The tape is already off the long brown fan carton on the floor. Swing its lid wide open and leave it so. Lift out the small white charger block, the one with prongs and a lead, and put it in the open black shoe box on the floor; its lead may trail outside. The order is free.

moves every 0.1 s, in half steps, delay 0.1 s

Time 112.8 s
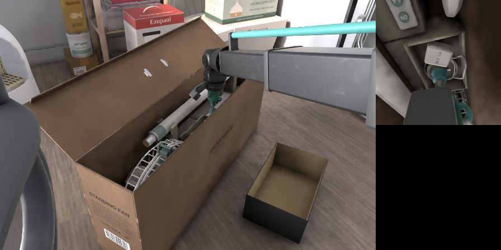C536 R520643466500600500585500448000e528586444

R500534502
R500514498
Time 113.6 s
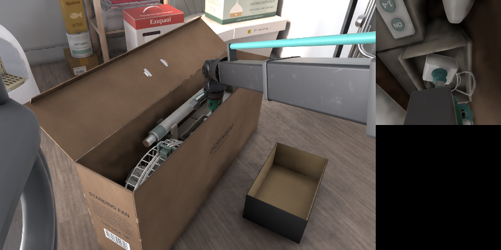C536 R520642466500600500585500448000e528585444

R500414500500512500500
R500408500500522500500
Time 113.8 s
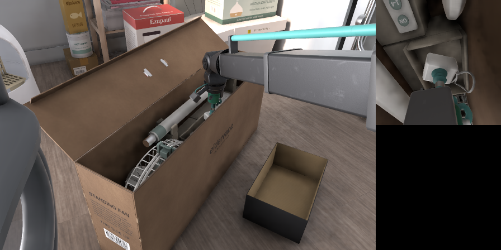C536 R520635466500600500584500446000e528577443

R500404500500528500500
R500404500500528500500
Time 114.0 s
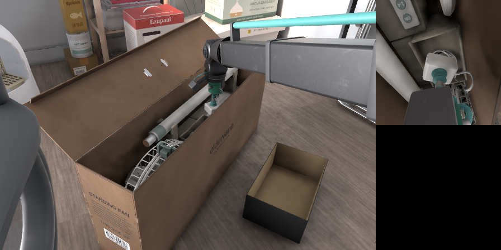C536 R520625466500600500579500439000e528567443

R500406500500528500500
R500406500500528500500
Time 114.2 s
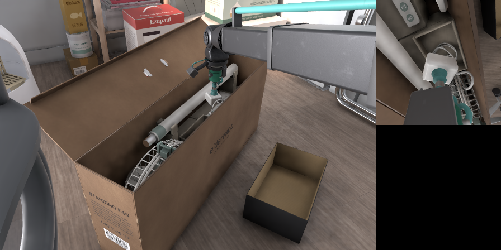C536 R520615466500600500572500431000e528558443

R500414500500528500500
R500432500500526500500
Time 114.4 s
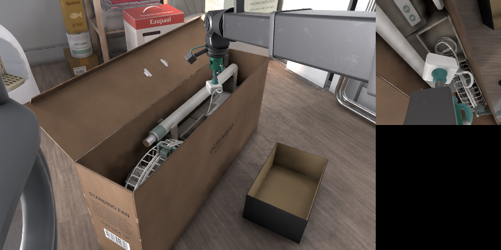C536 R520605466500600500564500423000e528549443

R500462500500516500500
hold
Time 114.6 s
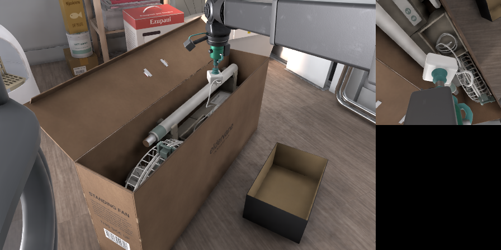C536 R520598466500600500557500418000e528545442

hold
hold
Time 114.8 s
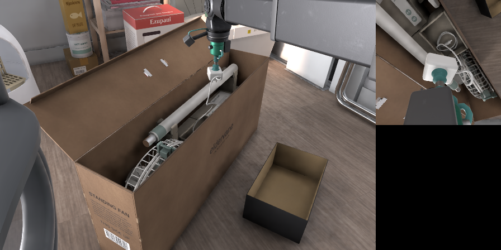C536 R520598466500600500556500417000e528545442

hold
hold
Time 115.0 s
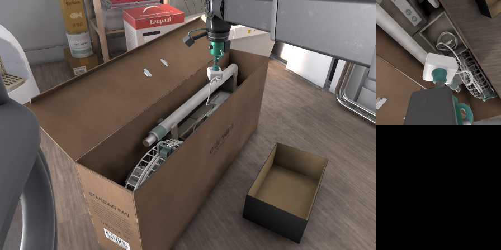C536 R520598466500600500556500417000e528545442

R529498491509512504500
R563496480519524507500
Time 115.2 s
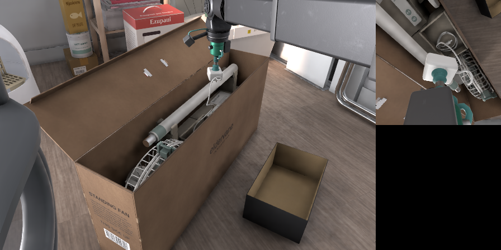C536 R522598466499600503554503416000e530545441

R585496472522530510500
R594500470525530508500
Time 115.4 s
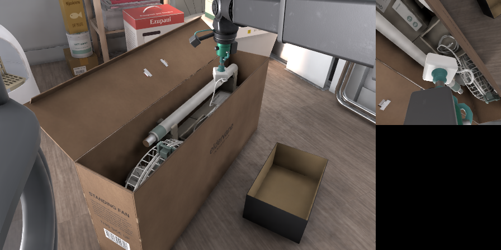C536 R529597463497600509547509412000e540545434

R600508469525530508500
R600514469523528508500
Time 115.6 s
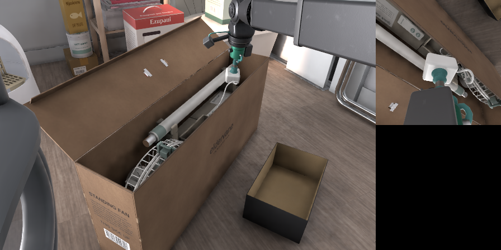C536 R543598459495598521533522408000e550546425

R598522471522528510500
R594530470522528510500
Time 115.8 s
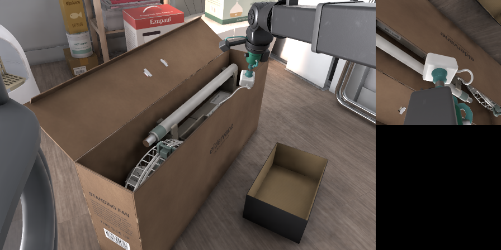C536 R551600457495596527525528407000e560549418

R590542471521528507500
R585550474517528506500
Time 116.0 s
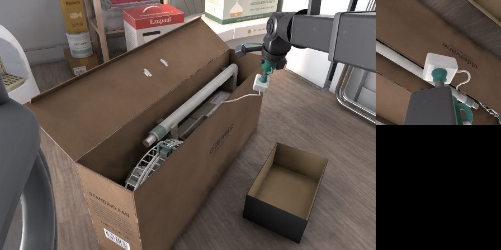C536 R563605453495592538511538408000e568554411

R580564474510528509500
R576574477502528507500
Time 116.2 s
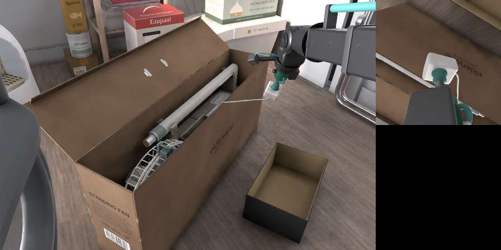C536 R569609451496591542503542409000e575560406

R569582480492528506500
R563586485484528506500
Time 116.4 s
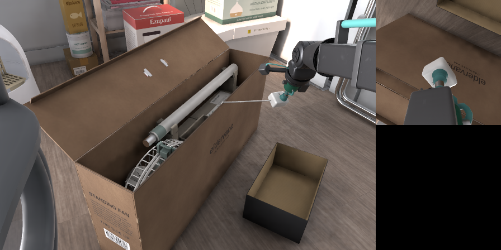C536 R577620448497591541490541409000e580567405

R557594487478528505500
R544598488476528506500
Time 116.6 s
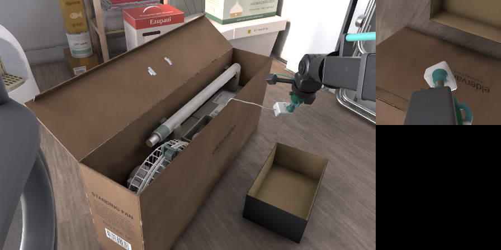C536 R583627447499593536481535408000e585575407

R529598491474528506500
R523600491474528506500
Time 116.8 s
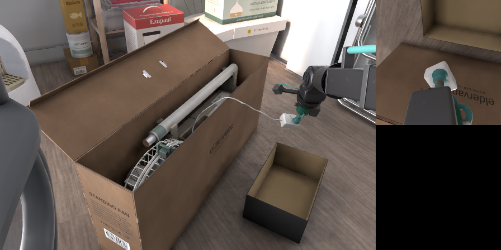C536 R588641445500597525468524408000e588584410

R518602492474528504500
R516604494474528504500
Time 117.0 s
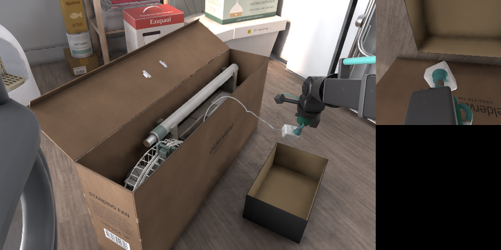C536 R590649444500598518461517410000e590593414

R511604497475530502500
R511604499477528501500
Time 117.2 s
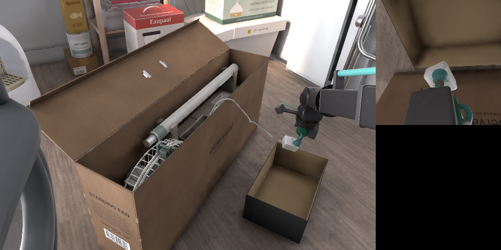C536 R592661444500600509451508413000e591603419

R511606497485518501500
R509602498
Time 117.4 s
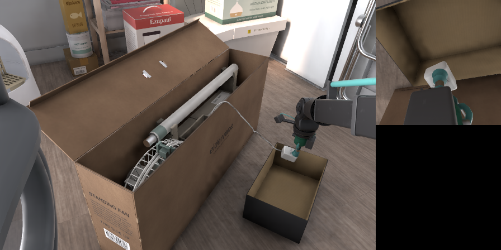C536 R592672444500600501443501418000e592614422

R504592499
R502580499
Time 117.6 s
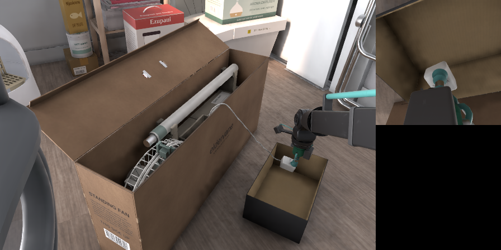C536 R593685443500600500442500419000e593623423

R502562500
R500544500
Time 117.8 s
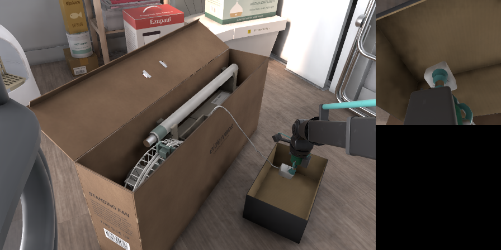C536 R593691443500600500442500419000e593630423

R500526500
R500518498
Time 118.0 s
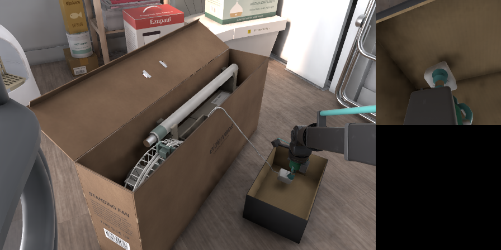C536 R593696443500600501442500419000e593633423

R500508500498500500500
hold
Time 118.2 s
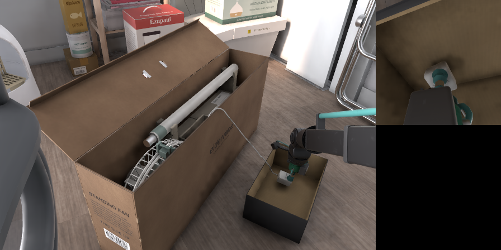C536 R593697443500600500442500419000e593634423

R500500500
hold
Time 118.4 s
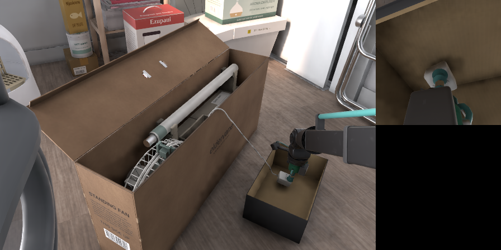C536 R593697443500600500442500419000e593634423

hold
R500498500500500500530
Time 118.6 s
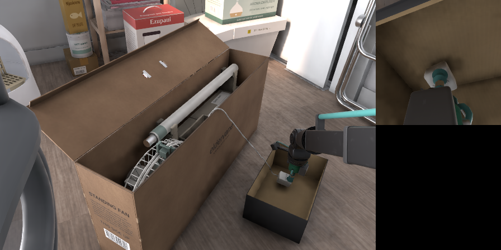C536 R593697443500600500442500419000e593634423

hold
R500500500
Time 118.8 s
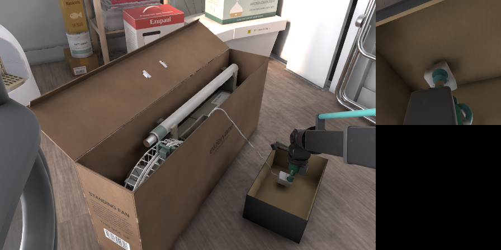C536 R593697443500600500442500419000e593634423

hold
hold
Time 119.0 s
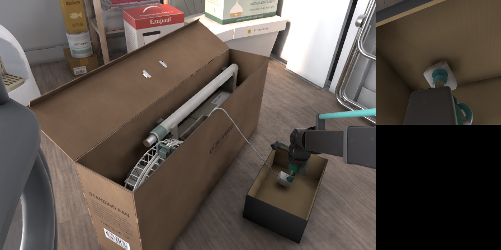C536 R594697443500600500442500419040e593634423

hold
hold
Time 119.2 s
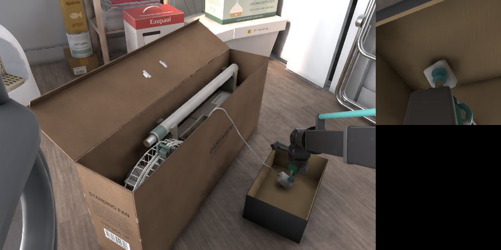C536 R593697443500600500442500419040e593634423

R500490500
R500478502
R500456502508500500500
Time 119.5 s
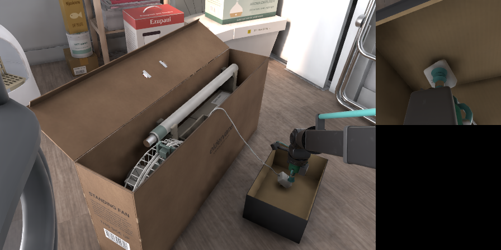C536 R593696443500600500442500419040e593632423

R500434500523500499500
R500410498531500499500
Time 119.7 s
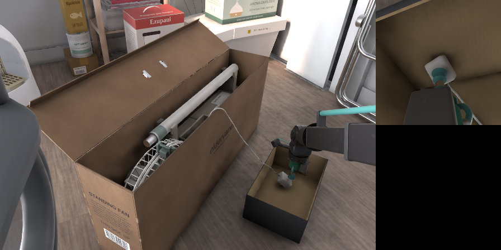C536 R593688444500600507442506419040e593626420

R500398500533500498500
R500392500533500498500
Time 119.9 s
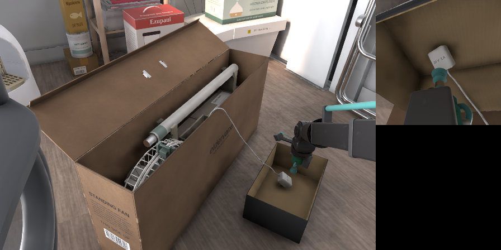C536 R593677443501598520442516420040e593616413

R500392500531500499500
R500392500531500499500
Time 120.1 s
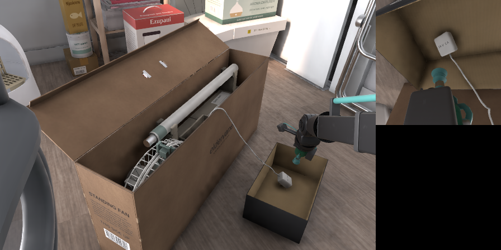C536 R593668443501596529442524422040e592606407

R500392500533500500500
R500388500533500498500
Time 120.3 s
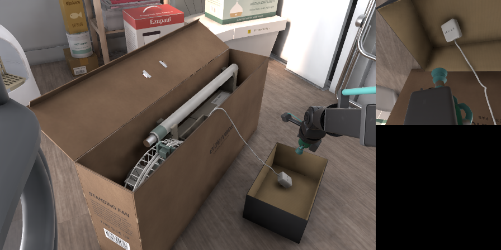C536 R593654443501591542442535426040e592597402

R500390500533500498500
R500402500533500500500
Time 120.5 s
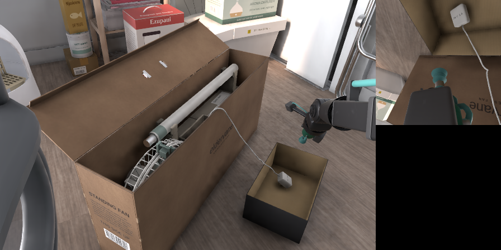C536 R593644443502586550442542430040e592588396

R500418500533500500500
R500448500525500498500
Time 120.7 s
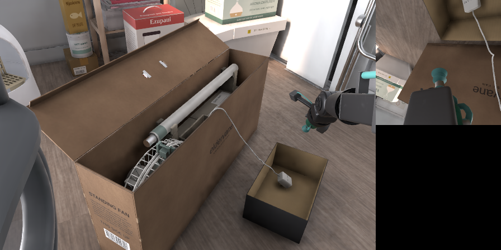C536 R593632443502578563442552437040e592583391

R500478500
hold
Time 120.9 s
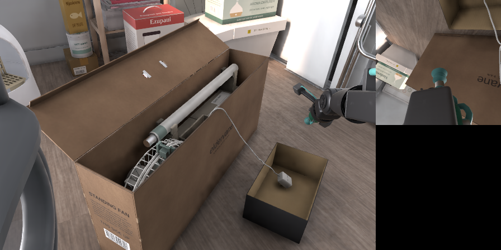C536 R593629443502574567443556440040e592582389

hold
hold
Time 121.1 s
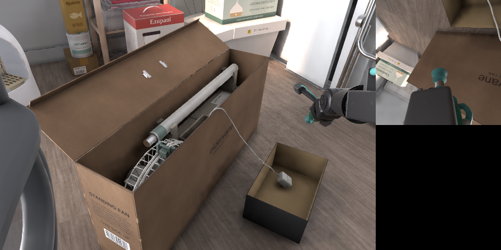C536 R593629443502574567443556440040e592582389

hold
hold
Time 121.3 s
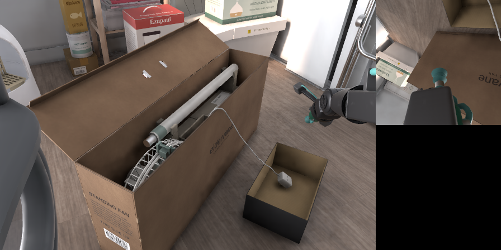C536 R593629443502574567443556440040e592582389

hold
hold
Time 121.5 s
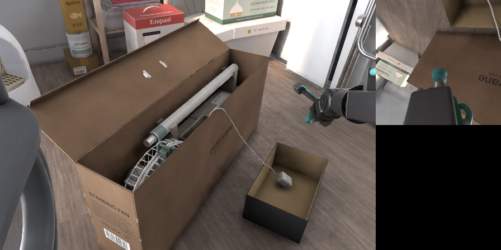C536 R593629443502574567443556440040e592582389

hold
hold
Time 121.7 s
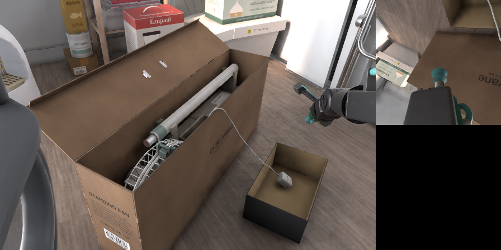C536 R593629443502574567443556440040e592582389

done
